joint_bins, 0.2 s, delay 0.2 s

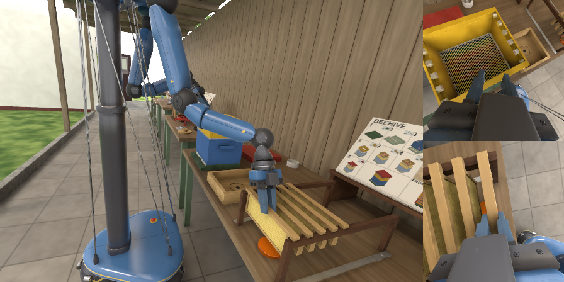R joints 46 13 69 -19 -65 51, 373 -612 858, -1 -41 -91, -100 2 0, 19. L joints 0 -21 137 24 -83 -33, 398 127 1077, 51 -40 -76, -61 -79 1, 36. Torso joints 828. Base. Camera -13 -1039 1227, 36 89 -29, 93 -35 9

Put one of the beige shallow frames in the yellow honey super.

128 124 151 130 110 122 0 128 128 128 128 128 128 97 128 128 128 128
